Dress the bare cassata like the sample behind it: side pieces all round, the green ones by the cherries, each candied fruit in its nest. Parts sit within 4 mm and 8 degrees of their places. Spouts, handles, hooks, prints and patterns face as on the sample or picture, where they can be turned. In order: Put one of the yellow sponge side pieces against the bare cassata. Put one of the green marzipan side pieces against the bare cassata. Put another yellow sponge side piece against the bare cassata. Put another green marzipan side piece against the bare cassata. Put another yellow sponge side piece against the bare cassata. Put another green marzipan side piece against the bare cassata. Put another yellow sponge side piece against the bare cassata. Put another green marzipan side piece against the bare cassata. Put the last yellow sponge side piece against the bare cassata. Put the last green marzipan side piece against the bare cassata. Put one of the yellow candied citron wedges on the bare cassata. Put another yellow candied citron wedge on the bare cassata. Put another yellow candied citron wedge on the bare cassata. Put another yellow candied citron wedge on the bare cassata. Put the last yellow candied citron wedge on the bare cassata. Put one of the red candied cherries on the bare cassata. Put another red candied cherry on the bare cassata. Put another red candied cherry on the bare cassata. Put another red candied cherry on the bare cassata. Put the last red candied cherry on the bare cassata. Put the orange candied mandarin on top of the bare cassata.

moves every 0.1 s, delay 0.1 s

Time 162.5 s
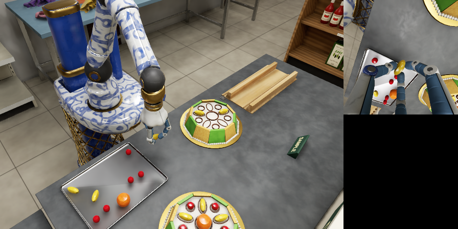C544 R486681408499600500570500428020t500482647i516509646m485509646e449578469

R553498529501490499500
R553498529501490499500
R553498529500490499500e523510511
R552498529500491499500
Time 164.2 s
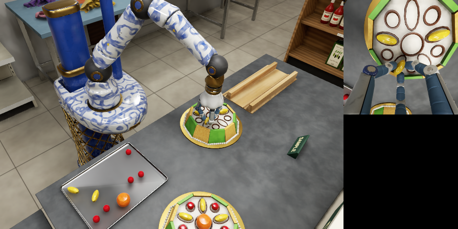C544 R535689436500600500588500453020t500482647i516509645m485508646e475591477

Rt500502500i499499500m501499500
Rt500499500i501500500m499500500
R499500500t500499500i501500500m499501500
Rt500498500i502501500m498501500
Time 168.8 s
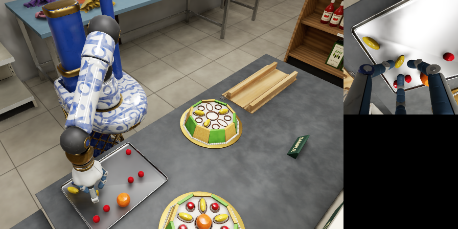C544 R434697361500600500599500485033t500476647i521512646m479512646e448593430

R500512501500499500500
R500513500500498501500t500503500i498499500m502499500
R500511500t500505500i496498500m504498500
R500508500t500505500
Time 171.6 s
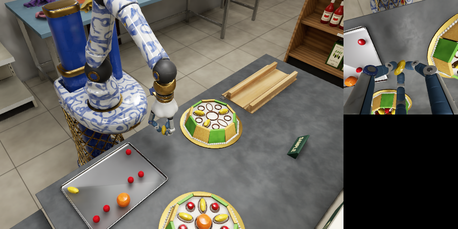C544 R494680418499600499600501502020t500482647i516509646m484509646e446577469

R548499545501497499500
R548499546501497499500
R549498546500497499500
R549498545500497499500
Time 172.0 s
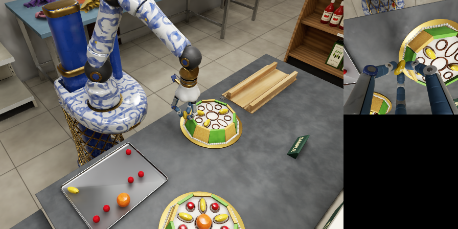C544 R515680438500600500600500506020t500482647i516509646m484509646e452578474

R548500544501497499500e528512516
R545505542t500506497i497495498m503495498
R540511537500498499500
R527515525
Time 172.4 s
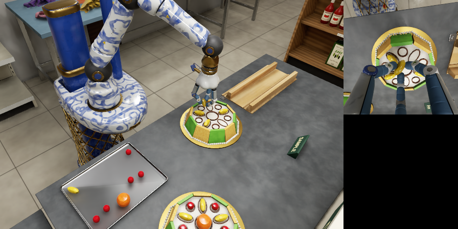C544 R535681457500600500600500509020t500482646i516509646m484509646e464583481

R514516512
R505510503
R501503500
hold
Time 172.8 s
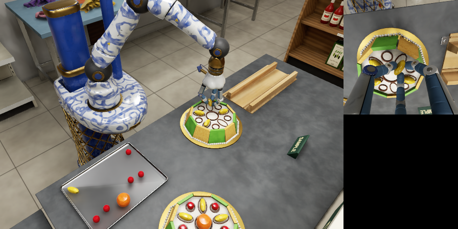C544 R541686462500600500599500510020t500482646i516509646m484509646e470588483

hold
R501506500
R501511500500499500500
R500512500
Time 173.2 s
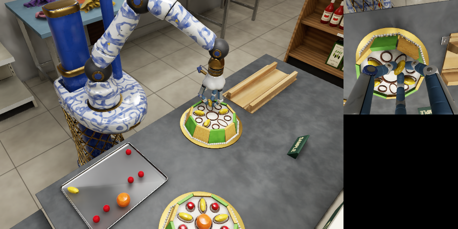C544 R541688462500600500599500511020t500482646i516509646m484509646e471588483

R500509500t500505498i498497499m502497499
R500505500t500502500i499499500m501499500
Rt500499500i501500500m499500500
Rt500499500i501501500m499501500
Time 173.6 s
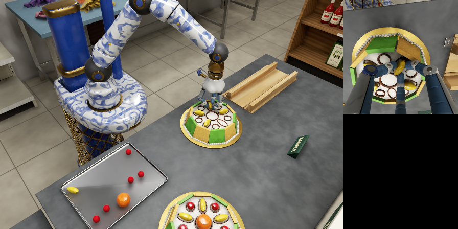C544 R541691462500600500599500511021t500481647i516509646m484509646e472589483

Rt500498500i502501500m498501500
Ri502501500m498501500
Rt500499499i502501500
hold
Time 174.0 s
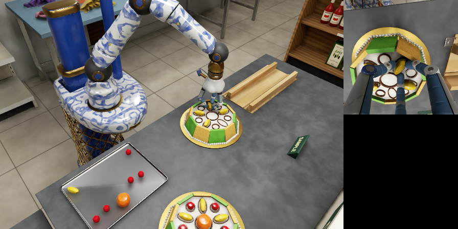C544 R541691462500600500599500511026t500479646i518511646m482510646e472589483

Rt500499500
Rt500498500
Ri501500500m499501500
Rt500499500
hold
R500498500
R500493499i500501500
R498486498t500499500i502501500m498501500
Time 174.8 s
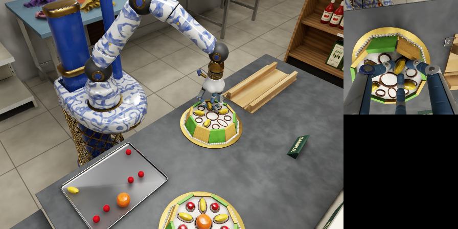C544 R541691462500600500599500511029t500477646i520511646m480511646e472589483

R489476492500498500500
R478471484500495500500t500499500
R463479473500493501500
R453492465501491501500
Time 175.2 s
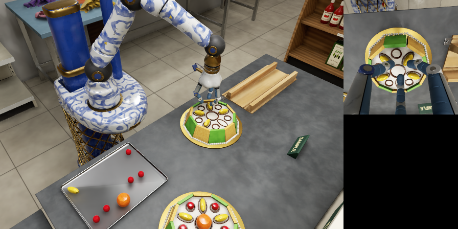C544 R534681457501600500599499516033t500476646i521512646m479512646e465584481

R448499461501489501500
R446500461500488500500
R447500461499487500500
R447500461500486501500
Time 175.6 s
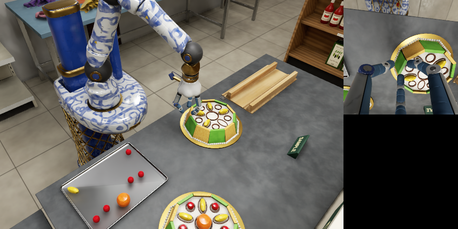C544 R512680440501600500595499532033t500476646i521512646m479512646e451578475

R447500460500485502500
R447500461500485501500
R447500461500485501500
R447500460499485501500
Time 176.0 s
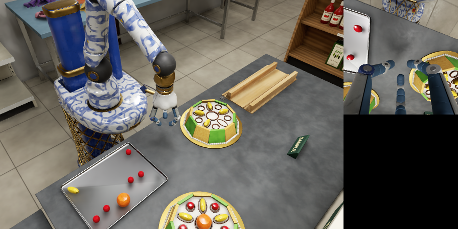C544 R489680424501600501585499552033t500476646i521512646m479512646e439575471

R447500460499484501500
R447500460500484501500
R447500460500485501500
R447500460499485500500
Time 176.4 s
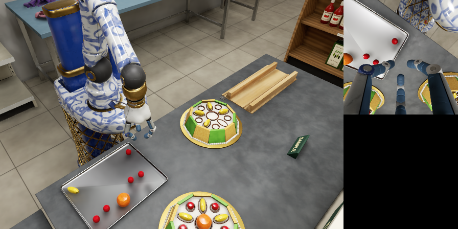C544 R466680407500600501571499570033t500476646i521512646m479512646e434574468

R447500460499485500500e508504485
R447500460499485501500
R448500459499486501500
R446501459499487501500
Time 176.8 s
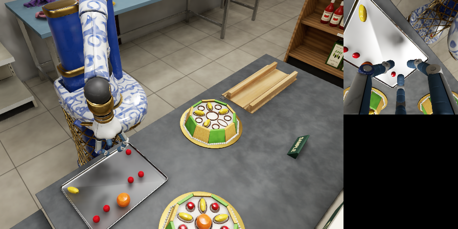C544 R444680390501600501554499584033t500476646i521512646m479512646e436576461

R447507460499487501500
R451515462499488501500e497515458
R458528468499490501500e477515458
R467537475499492500500e463514463
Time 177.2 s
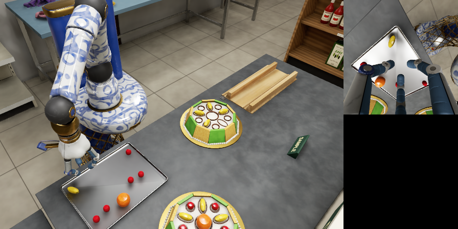C544 R422684374500600501538499593033t500476646i521512646m479512646e438581445

R479532484499494500500e468511474
R490522491e481508485
R497512496
R499504499499500500500
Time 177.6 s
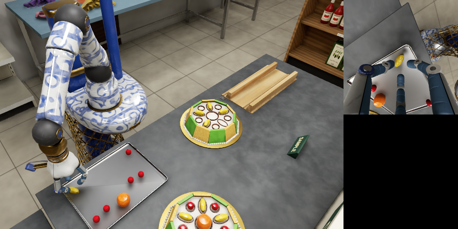C544 R414697368500600501531499595033t500476646i521512646m479512646e426586433

R500500500
hold
R500501500
R501505500
R501508499e496502496
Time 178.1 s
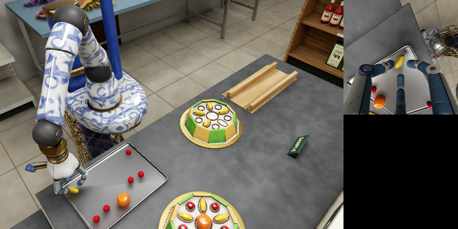C544 R414697368500600500531500595033t500476646i521512646m479512646e425586433

R501511499e493503494
R500513500t500502500i498500500m502499500e492504494
R500511500t500505500i496498500m504498500e493504495
R500507500e495502497
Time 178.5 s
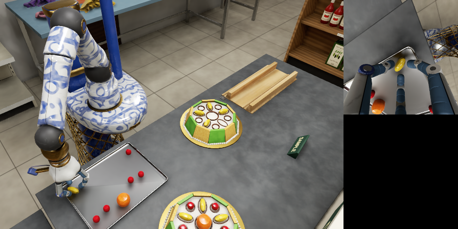C544 R414702368500600500531500595032t500476646i521512646m479512646e423588430

R500503500t500505500i497498500m504498500e497501499
Rt500505500i496498500m504498500
Rt500499500i501500500m504498500
R500500500t500502499i498499499m501499499
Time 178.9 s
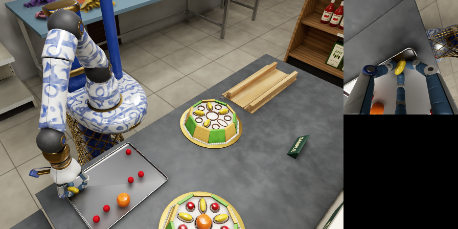C544 R414704368500600500531500595023t500482647i517510647m483510647e421588430

Rt500505497i494496497m505497497
Rt500507497i493496497m505496497
R500499500t500506498
R501493500
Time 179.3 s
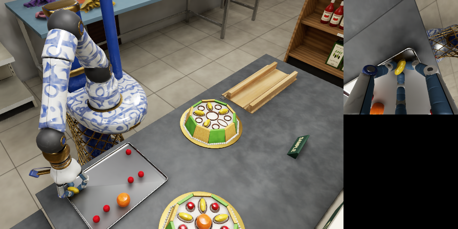C544 R414704368500600500531500595021t500482646i516510646m485509646e421588429

R502483501i495496498e495493510
R506468503500501500500e496487519
R512457507500502500500
R527458514500503500500
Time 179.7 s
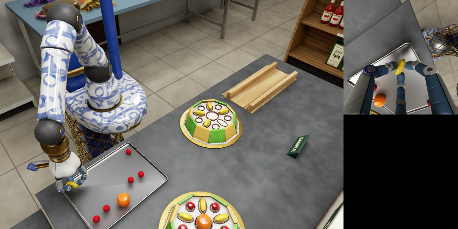C544 R416694368500600500532500595020t500482646i516510646m485509646e420585434

R541467521500504500500i497495498
R551481526501505500500
R556492529501505500500
R557498529501506500500
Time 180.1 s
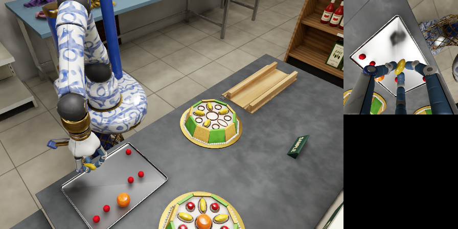C544 R434682378500600499538501593020t500482646i516509646m485509646e425579447

R558499529500507500500
R558499530500507499500
R558499530501507499500
R557499529501507499500
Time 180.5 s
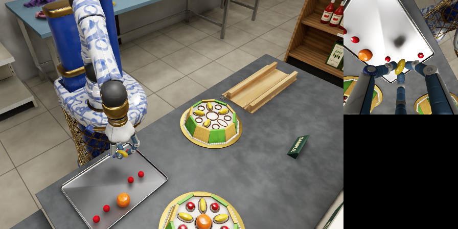C544 R459681391499600499547501588020t500482647i516509646m485509646e431577454

R557499528500507499500
R557499529500507500500
R558499529500507500500
R558499529501508499500m503496499
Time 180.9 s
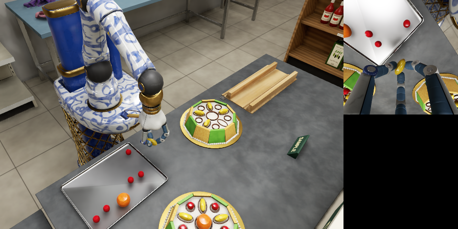C544 R484681403499600499556501583020t500482647i516509646m485509646e437577456

R557498529501508499500
R557498529500507499500
R558499529500506499500
R558499529500506499500
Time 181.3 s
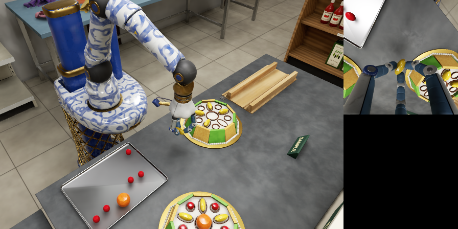C544 R510680416499600500565501576020t500482647i516509646m485509646e447580454

R557499529500506499500
R557499529500506499500
R556500528500506499500
R553506527500505499500
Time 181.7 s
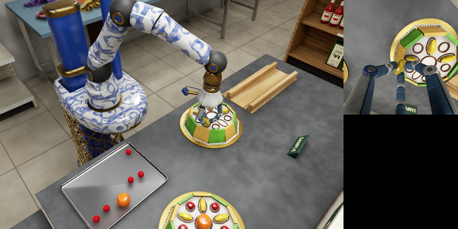C544 R535680429499600500571501570020t500482647i516509646m485509646e461586453

R546511523500503499500
R531515515500502499500
R515515507
R505509502
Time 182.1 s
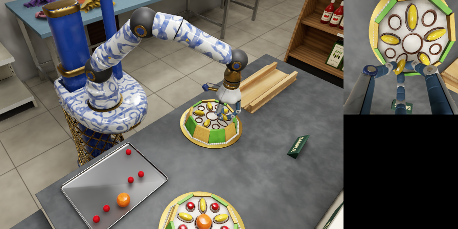C544 R551685438499600500574501567020t500482647i516509646m485509646e476596454

R501503500
hold
Ri497496498
R499501500m502495497
